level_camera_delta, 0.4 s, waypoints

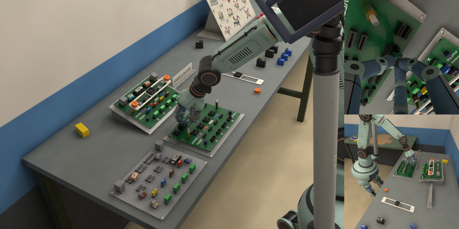R -11 766 1035, -39 89 24, -75 -46 48, 5, tips 0 -20 146, 6 1 148, -6 1 148. Base. Camera 820, -3 59 81, 100 6 0

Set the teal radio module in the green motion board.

R500507499497500498498t500504499i489496495m511496494 B500500500
